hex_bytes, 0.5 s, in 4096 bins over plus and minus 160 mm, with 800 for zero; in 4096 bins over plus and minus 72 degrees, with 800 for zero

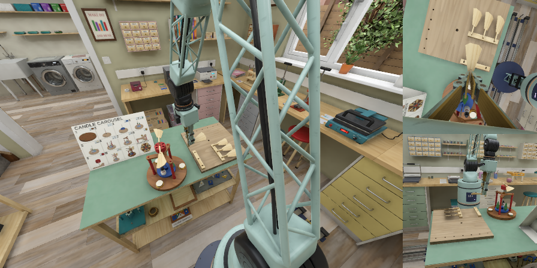R -64 551 582, 7 100 6, 55 1 -84, 5. Base. Camera 758, 0 65 76, 100 0 0

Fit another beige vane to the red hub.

47C6AA31982D8E96F5FFF800800800
